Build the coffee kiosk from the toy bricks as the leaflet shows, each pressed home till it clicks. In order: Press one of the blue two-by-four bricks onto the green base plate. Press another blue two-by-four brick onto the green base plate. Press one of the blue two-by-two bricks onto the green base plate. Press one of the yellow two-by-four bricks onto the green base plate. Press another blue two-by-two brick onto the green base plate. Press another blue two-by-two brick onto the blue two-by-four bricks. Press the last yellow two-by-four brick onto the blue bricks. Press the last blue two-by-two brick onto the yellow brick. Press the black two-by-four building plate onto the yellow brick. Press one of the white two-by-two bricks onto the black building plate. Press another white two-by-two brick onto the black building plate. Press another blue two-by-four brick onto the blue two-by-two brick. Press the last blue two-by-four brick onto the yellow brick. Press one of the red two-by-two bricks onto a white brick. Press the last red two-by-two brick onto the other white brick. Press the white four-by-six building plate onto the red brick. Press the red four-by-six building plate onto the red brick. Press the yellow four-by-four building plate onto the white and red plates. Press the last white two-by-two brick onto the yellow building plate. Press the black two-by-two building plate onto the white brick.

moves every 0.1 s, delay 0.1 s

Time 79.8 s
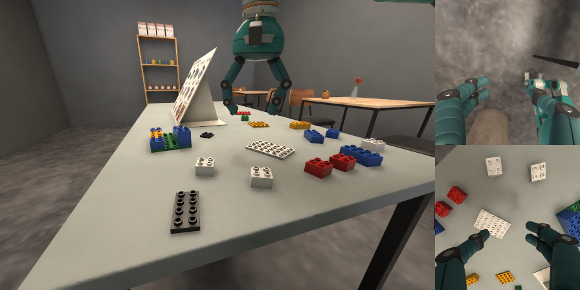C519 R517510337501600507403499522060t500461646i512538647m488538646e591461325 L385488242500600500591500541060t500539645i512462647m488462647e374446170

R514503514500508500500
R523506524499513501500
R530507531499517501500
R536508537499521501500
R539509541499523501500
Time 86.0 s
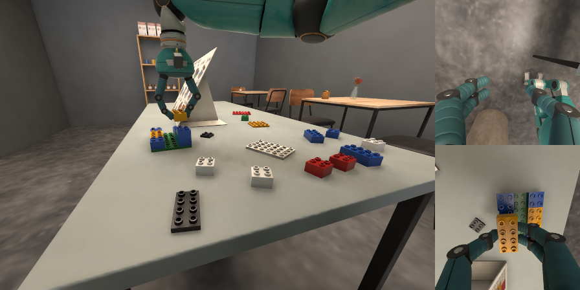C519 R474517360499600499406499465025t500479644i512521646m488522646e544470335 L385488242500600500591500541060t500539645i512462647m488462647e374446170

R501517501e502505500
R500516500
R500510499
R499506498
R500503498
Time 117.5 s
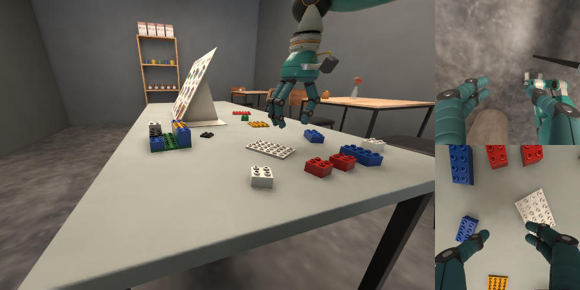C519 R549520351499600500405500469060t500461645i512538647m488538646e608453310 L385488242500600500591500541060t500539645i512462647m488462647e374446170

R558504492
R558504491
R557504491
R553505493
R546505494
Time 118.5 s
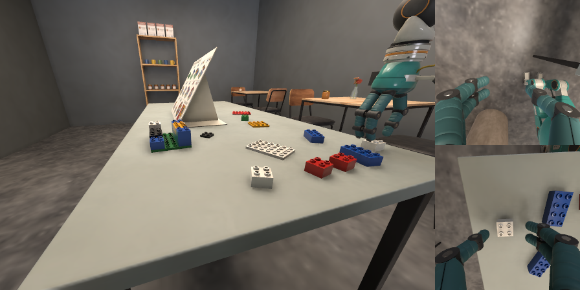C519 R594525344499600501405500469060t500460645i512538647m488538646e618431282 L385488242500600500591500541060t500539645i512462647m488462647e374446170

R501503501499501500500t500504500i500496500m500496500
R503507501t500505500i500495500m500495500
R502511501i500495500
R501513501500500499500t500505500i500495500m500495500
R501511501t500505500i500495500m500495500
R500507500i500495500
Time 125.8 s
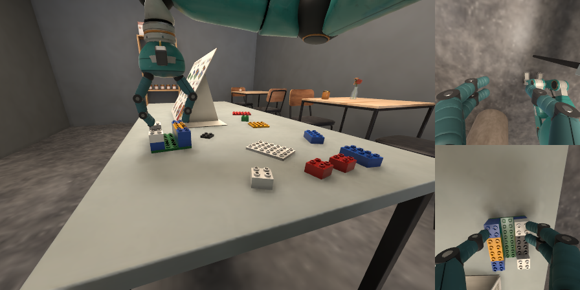C519 R474516345499600499405499470060t500461645i512538646m488538646e545470335 L385489242500600500591500541060t500539645i512462647m488462647e374446170

R560501511500510499500e557497496
R561501511500509499500e557495491
R561503511500509499500e555494487
R560505511500509500500e552492483
R560506511499509500500e550488479
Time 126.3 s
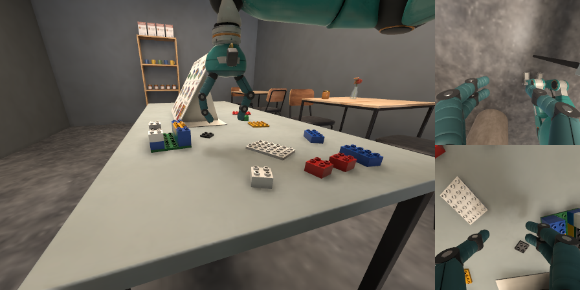C519 R507517351500600500401500487060t500461645i512538646m488538646e576467331 L385488242500600500591500541060t500539645i512462647m488462647e374446170

R560506512500510500500
R560507511500510500500
R560507511499509499500
R560506511499509499500
R559506511500509500500
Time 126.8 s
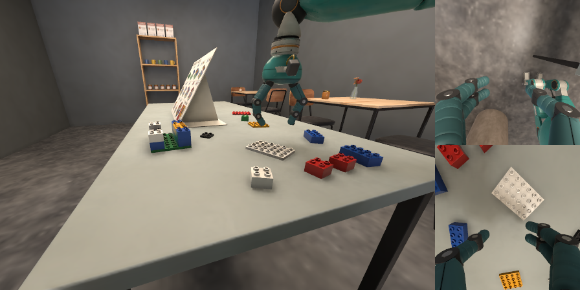C519 R541521357500600500400500506060t500461645i512538646m488538646e602460317 L385488242500600500591500541060t500539645i512462647m488462647e374446170

R555506511500509500500
R549507509500508500500
R535508506
R521508504
R510505502
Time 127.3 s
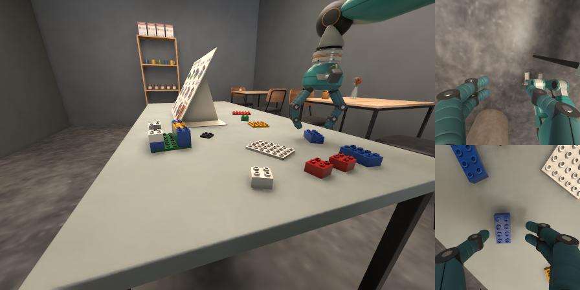C519 R566524362499600500402499518060t500461645i512538646m488538646e612451305 L385488242500600500591500541060t500539645i512462647m488462647e374446170

hold
hold
hold
R500503500t500505500i500495500m500495500
R500507501501501499500
R500511501i500495500
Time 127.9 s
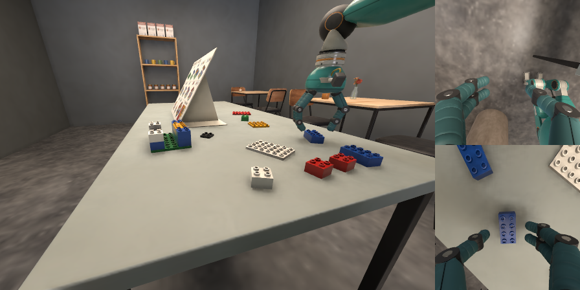C519 R568526362500600500402500518056t500463645i512536646m488536646e613450304 L385488242500600500591500541060t500539645i512462647m488462647e374446170

R500513500t500504500i500495500m500495500
R500511500t500504500i500495500m500495500
R500508500t500504500
Rt500501500i500499500m500499500
Rt500506499i500495499m500495499
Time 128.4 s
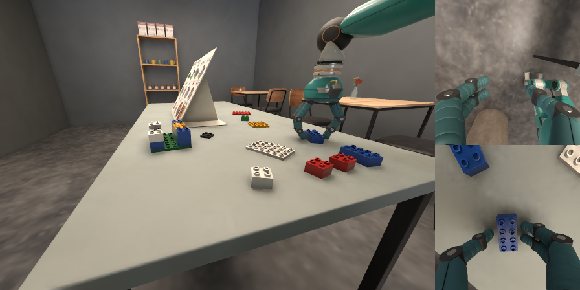C519 R568532362501600501402500519044t500468645i512530646m488530646e613453305 L385488242500600500591500541060t500539645i512462647m488462647e374446170

Rt500502500i500498500m500498500
Rt500508499i500494499m500494499
Rt500502501i500497501m500498501
R499500500t500509501i500490501m500490501
Rt500502500i500498500m500498500
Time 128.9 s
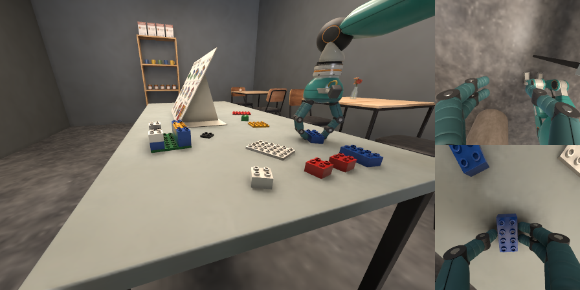C519 R568532362501600501402500519033t500474645i512525646m488525646e613453305 L385488242500600500591500541060t500539645i512462647m488462647e374446170

R499500500t500512496i500491497m500491497
Rt500521491i500484494m500484494
Rt500526488i500479492m500479492
R500499500t500525489m500480493
R500492500m500480493
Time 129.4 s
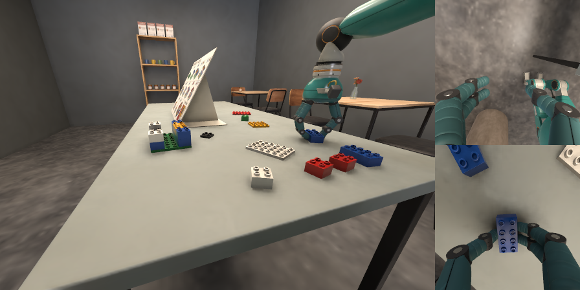C519 R568532362501600501402500519025t500479644i512521646m488521646e612453305 L385488242500600500591500541060t500539645i512462647m488462647e374446170

R498483500500499500500
R489474501500498500500
R477471502500496500500
R461480502499493500500
R448492503499491500500e475519529
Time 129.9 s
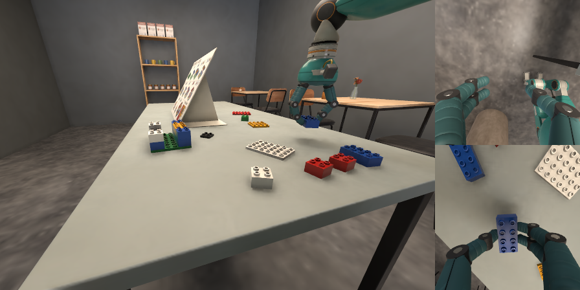C519 R560520363500600501401500514025t500479644i512521646m488521646e611452306 L385488242500600500591500541060t500539645i512462647m488462647e374446170

R442497503500491500500e469520532
R441496503500490500500
R442497503500490500500
R442497503500490500500
R442497503500490500500
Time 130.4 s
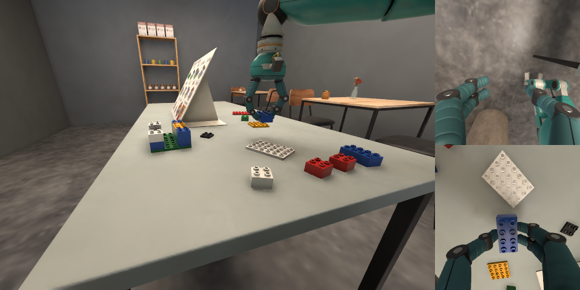C519 R528518364500600500400500495025t500479644i512521646m488521646e594463323 L385488242500600500591500541060t500539645i512462647m488462647e374446170

R442497503501490500500
R442497503501490500500e449505517
R442497503500490501500e446502514
R442497503500490501500e447502509
R443497503501490500500e445500505
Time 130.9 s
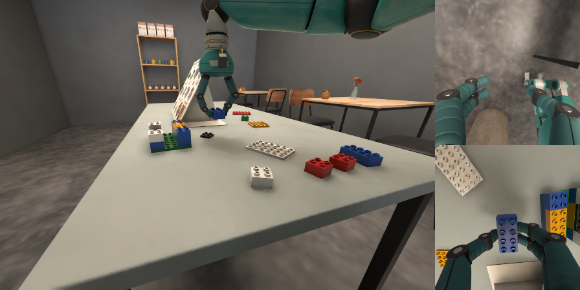C519 R496516366500600499403500476025t500479644i512521646m488521646e566468334 L385488242500600500591500541060t500539645i512462647m488462647e374446170

R448498503501491500500e449498501
R455500503501493501500
R468504502501496501500
R480506501
R491505500
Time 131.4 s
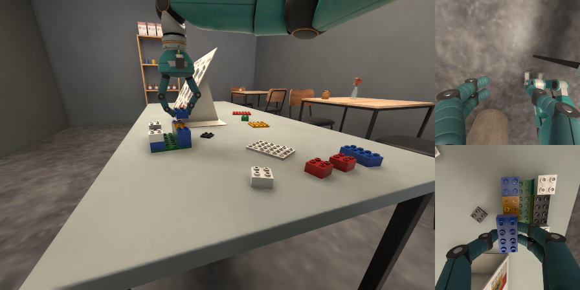C519 R472517367500600500407500464025t500479644i512521646m488521646e540468335 L385488242500600500591500541060t500539645i512462647m488462647e374446170

R498502500500500500500
hold
hold
R501501500500501501500
R501503500500502502500
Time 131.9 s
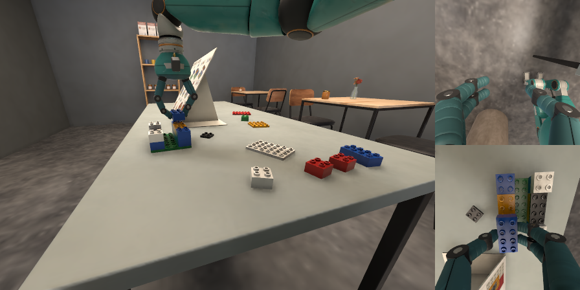C519 R471518367500600500407500464025t500479644i512521646m488521646e537469334 L385488242500600500591500541060t500539645i512462647m488462647e374446170

R500505501
R499505501
R500504500
R502502499
R501501498
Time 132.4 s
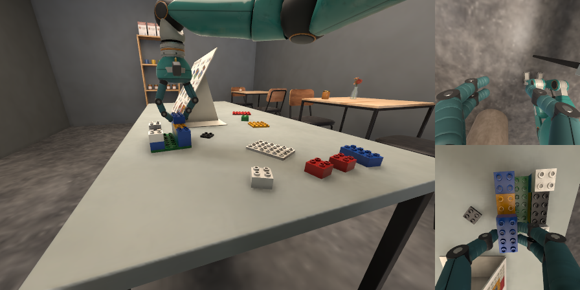C519 R471520367499600500406499465025t500479644i512521646m488521646e538470334 L385488242500600500591500541060t500539645i512462647m488462647e374446170

R498501498
R498502500
R500504501
R501508501
R501513501
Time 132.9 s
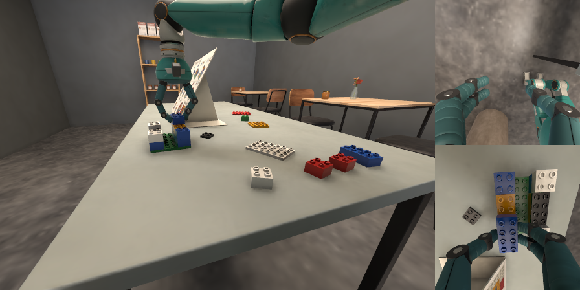C519 R471520367498600500406498465025t500479644i512521646m488521646e538471334 L385488242500600500591500541060t500539645i512462647m488462647e374446170

R501518501
R501521501
R501519501
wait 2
R501514501t500513496i500490498m500490498
R501509501t500501500i500500501m500500501
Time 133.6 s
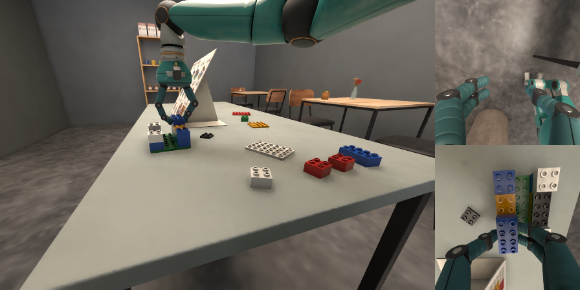C519 R470522367497600501406498465025t500479644i512521645m488521645e539472335 L385488242500600500591500541060t500539645i512462647m488462647e374446170

R501505501t500499500i500501500m500501500
R501501500t500497500i500502500m500502500
R501496500t500496500i500503499m500503499
R500493500t500491501i500508500m500508500
R500487500t500486501i500514500m500514500
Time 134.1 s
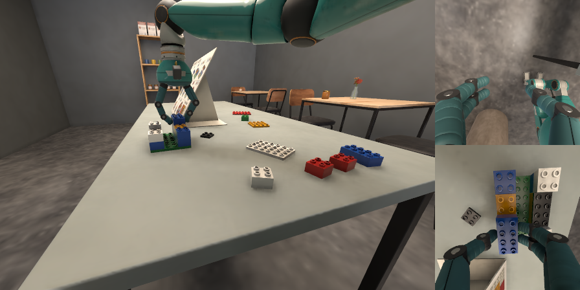C519 R471521367499600500406499465031t500475644i512524646m488524646e539471334 L385488242500600500591500541060t500539645i512462647m488462647e374446170

R501481499499501500500i500512501m500512501
R509479497500509500500
R520481493500518500500t500496500e521490504
R530488489500528500500i500502500m500502500e535494503
R536496487500535500500
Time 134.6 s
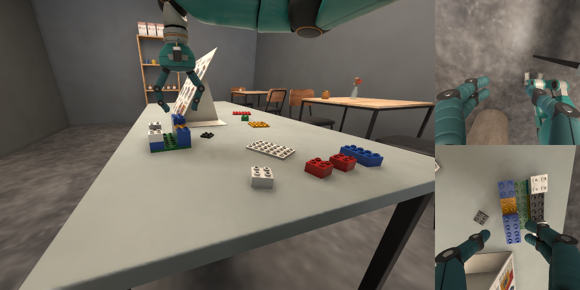C519 R475512365498600500402498479058t500462645i512537646m488537647e543467335 L385488242500600500591500541060t500539645i512462647m488462647e374446170

R539500485499538499500
R540502485499539499500
R539502485499538500500
R539503485499538500500
R539504485499539500500e539495490
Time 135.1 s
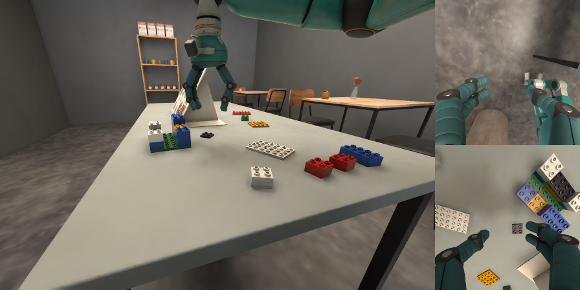C519 R496511358499600501412499547061t500460645i512538646m488538647e567468334 L385488242500600500591500541060t500539645i512462647m488462647e374446170

R539505485499539500500
R540507485499538500500
R540507486499538500500
R540506486499539500500
R540507485499539500500
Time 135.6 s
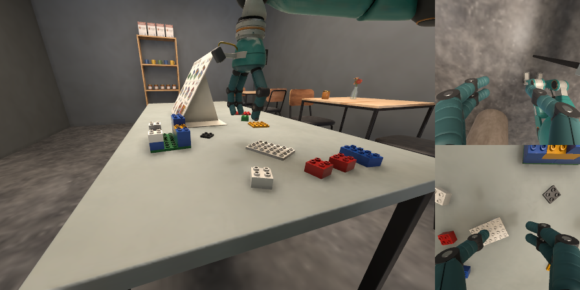C519 R518514349500600501467499594061t500460645i512538646m488539647e589465326 L385488242500600500591500541060t500539645i512462647m488462647e374446170

R539507485499538500500
R539506485499538499500
R539506485500538500500
R540507485500539500500
R540506485499539500500
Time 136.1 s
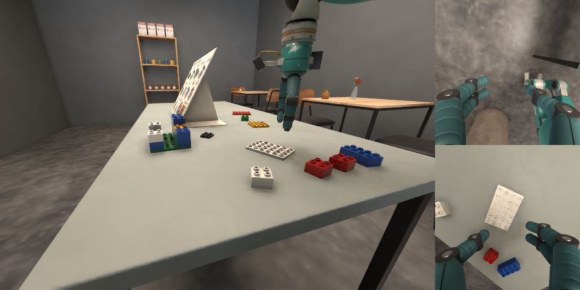C519 R540518341500600501539499592061t500460645i512538646m488539647e609454310 L385488242500600500591500541060t500539645i512462647m488462647e374446170

R539506486499538500500
R539506486500538500500
R539507485500538500500e509470464
R535506487500534500500
R529506490500527500500
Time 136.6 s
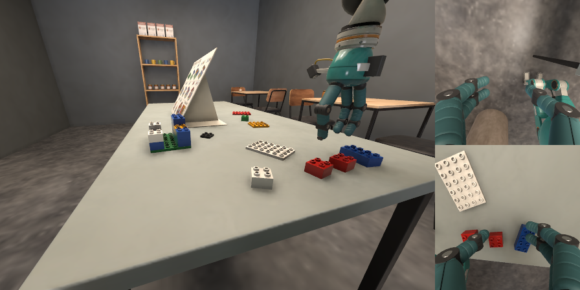C519 R562522333500600500591500542061t500460645i512538646m488539647e617436290 L385488242500600500591500541060t500539645i512462647m488462647e374446170

R523508491499515500500
R517508493500505500500
R509505497
R503502499
hold
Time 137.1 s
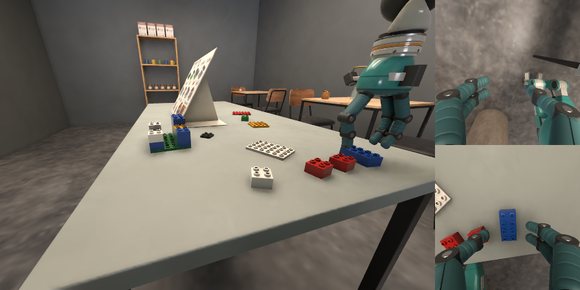C519 R574525329500600500599500516061t500460645i512539646m488539647e618429281 L385488242500600500591500541060t500539645i512462647m488462647e374446170

hold
R500503501499499500500t500504500i500496500m500496500
R500506502t500505500i500490500m500490500
R501511502i500495500m500495500
R501514501t500505500i500495500m500495500
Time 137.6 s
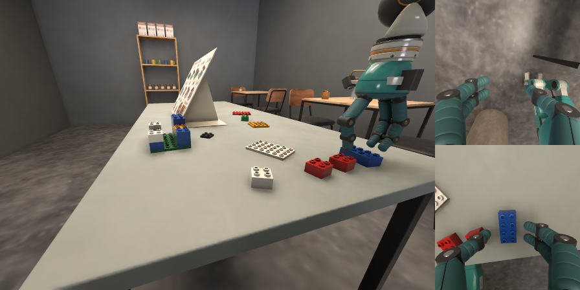C519 R574527329500600499598500517052t500464645i512533646m488533647e618430282 L385488242500600500591500541060t500539645i512462647m488462647e374446170

R500512500500499500500t500504500i500496500m500496500
R499507500t500504500
R500503500t500502500i500498500
Rt500510498i500493498m500492498
Rt500502500i500498500m500498500
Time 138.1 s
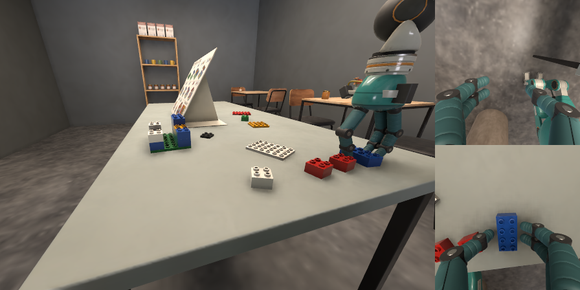C519 R574532329500600499598500518043t500469645i512529646m488529647e617432285 L385488242500600500591500541060t500539645i512462647m488462647e374446170

Rt500507499i500494499m500494499
Rt500501501i500498501m500498501
Rt500509501i500491501m500496501
R501500500t500503501i500497501m500496501
Rt500499500i500499500m500495500
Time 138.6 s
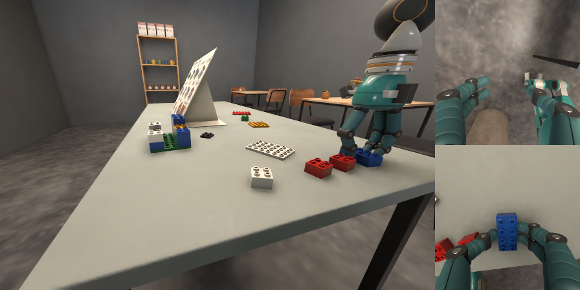C519 R574532329500600499598500518029t500477645i512522647m488523647e617432285 L385488242500600500591500541060t500539645i512462647m488462647e374446170

R501499501t500505498i500495498m500496498
R500491500t500517494i500487496m500489496
R498481500500499500500t500527489i500481493m500483493
R492474502500493499500t500528487i500479492m500480492
R485473504500485500500i500478492
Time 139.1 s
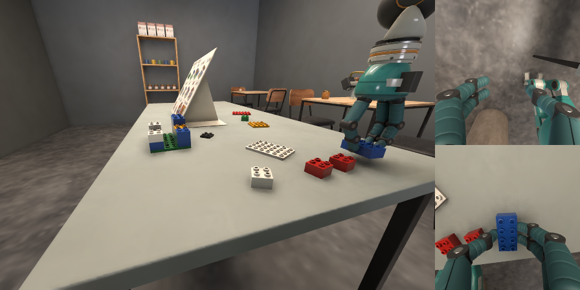C519 R573526329500600499598500520026t500478645i512521646m488521646e617430283 L385488242500600500591500541060t500539645i512462647m488462647e374446170

R475481506500475500500t500526488m500479492
R467490508500466500500
R463495509500462500500
R463496509500461500500
R463496509500461500500
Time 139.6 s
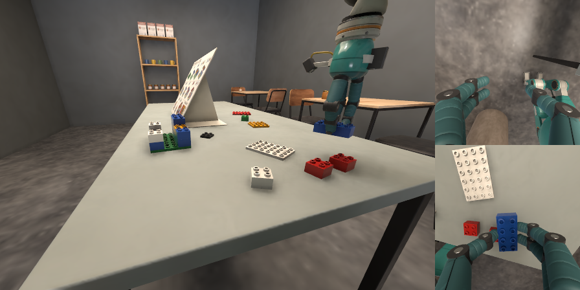C519 R557518333501600500571500570025t500479645i512521646m488521646e617437291 L385488242500600500591500541060t500539645i512462647m488462647e374446170

R462496509500462501500
R462496509500462501500
R462495509501462500500e476527534
R462496508501462500500e473524532
R462495509500461500500
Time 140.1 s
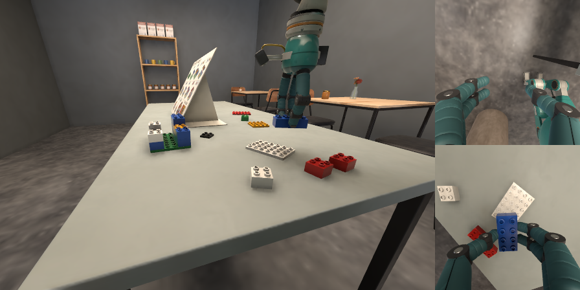C519 R536515338500600501505499600025t500479645i512521646m488521646e608454310 L385488242500600500591500541060t500539645i512462647m488462647e374446170

R463496509500461500500
R462496509500462500500
R462496509500462500500
R462496509500461500500
R462496508500461500500e463507517
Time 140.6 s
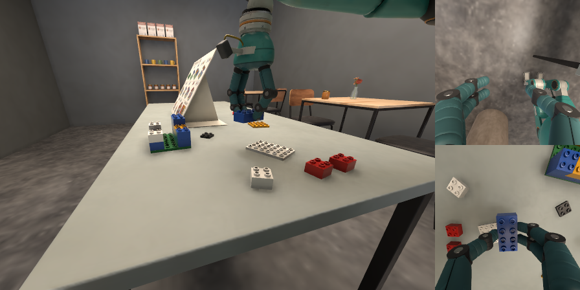C519 R515513343500600500436500577025t500479645i512521646m488521646e589466326 L385488242500600500591500541060t500539645i512462647m488462647e374446170

R462496508501462501500
R463496509501462501500
R463497509500461500500
R462498509500461500500
R463500509501462500500
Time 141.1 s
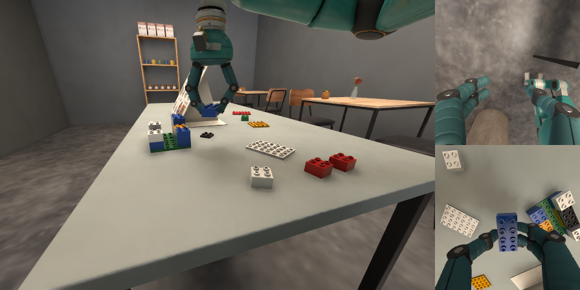C519 R494511348500600499401500513025t500479645i512521646m488521646e568469333 L385488242500600500591500541060t500539645i512462647m488462647e374446170

R467501508501466500500
R472502506500472500500
R477505505500483501500
R482507504501494501500
R490505503e492498500
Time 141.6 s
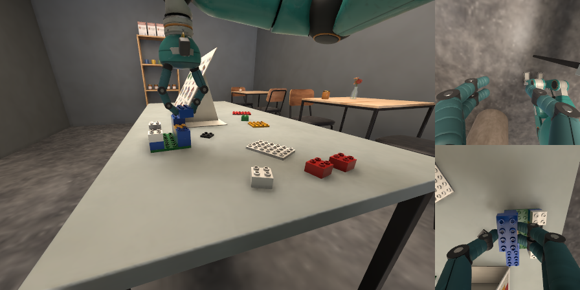C519 R478513352500600499406499465025t500479645i512521646m488521646e550470335 L385488242500600500591500541060t500539645i512462647m488462647e374446170

hold
hold
hold
R500502500499500501500
R500505501
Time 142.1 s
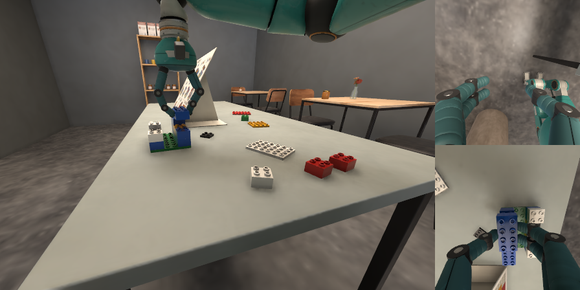C519 R476514352499600500407499465025t500479645i512521646m488521646e548470335 L385488242500600500591500541060t500539645i512462647m488462647e374446170

R501508501499501501500
R500510500
R500511500500500500500
R500510500
R500506501
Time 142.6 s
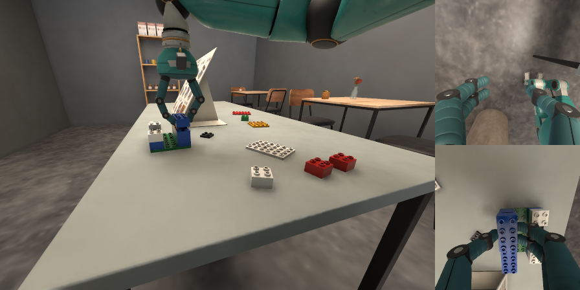C519 R477519352498600498406498465025t500479645i512521646m488521646e549472335 L385488242500600500591500541060t500539645i512462647m488462647e374446170

R500503502
R499501501
R498501500
R499502500
R501504500
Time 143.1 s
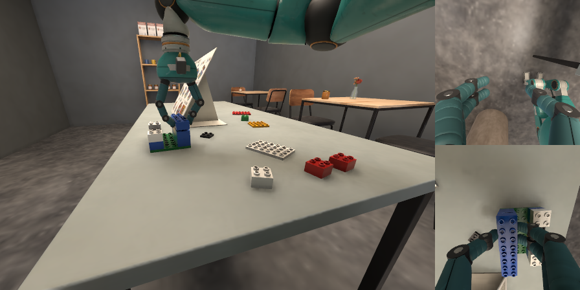C519 R476520353498600499406498465025t500479645i512521646m488521646e549473335 L385488242500600500591500541060t500539645i512462647m488462647e374446170

R501508500
R501512500
R501516500
R501520500
hold
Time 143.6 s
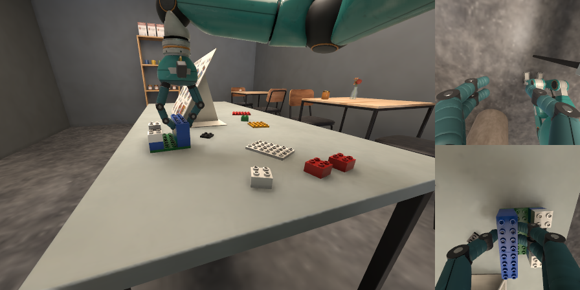C519 R476521353497600499406497465025t500479644i512521646m488521646e549474335 L385488242500600500591500541060t500539645i512462647m488462647e374446170

R501517500
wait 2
R501513500t500514496i500489497m500489497
R501509500t500501500i500499500m500499500
R501505500t500499500i500501500m500501500
R501501500t500497500i500502500m500502500
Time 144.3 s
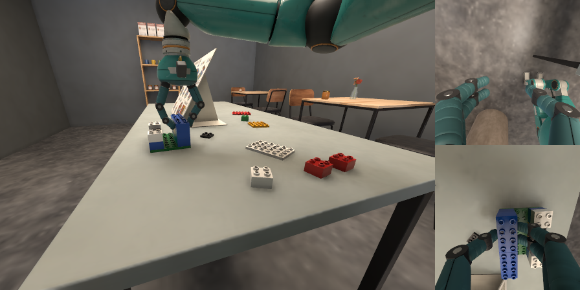C519 R476521353498600499406498465027t500477644i512522646m488522646e549474335 L385488242500600500591500541060t500539645i512462647m488462647e374446170

R501497500t500497500i500503500m500503500
R501495500t500492500i500509500m500509500
R500488500t500486501i500515500m500515500
R502482499500501500500
R514479494500507500500i500508500
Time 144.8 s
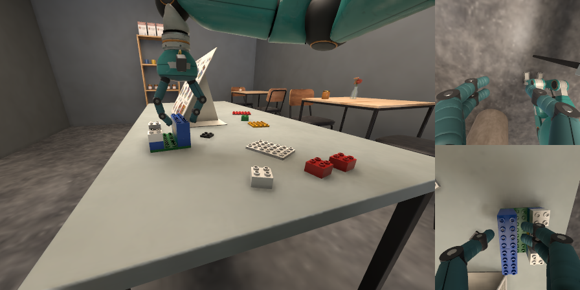C519 R476518353498600499406498465049t500466645i512533646m488533646e549473335 L385488242500600500591500541060t500539645i512462647m488462647e374446170

R529480488500515499500
R544489484500523499500t500498500
R553498480500527499500e554494493
R556505478500529499500
R556508478499529499500
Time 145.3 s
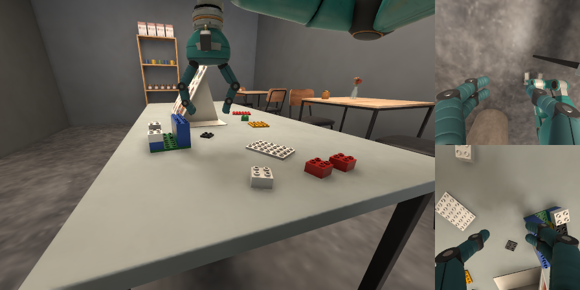C519 R497511345499600501400499502060t500461645i512538646m488538646e567469334 L385488242500600500591500541060t500539645i512462647m488462647e374446170

R556511478499529499500
R556512478499529500500
R556512479499529500500
R556511479499529500500
R555511478499529500500
